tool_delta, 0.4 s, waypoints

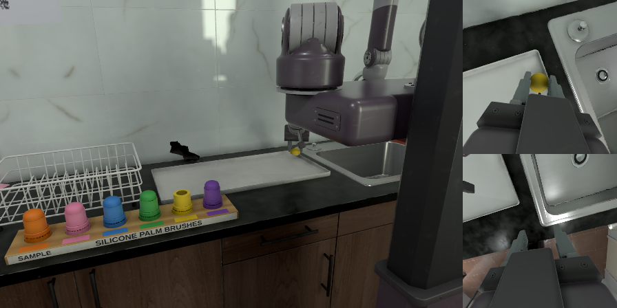R 443 252 1039, -3 99 12, 97 0 24, 56. L 262 396 1265, 10 81 58, 99 0 -16, 37. Base. Camera 451, -1 31 95, 100 2 0

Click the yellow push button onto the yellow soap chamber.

R500500500500500500500 L476460434504500494490 B500500500
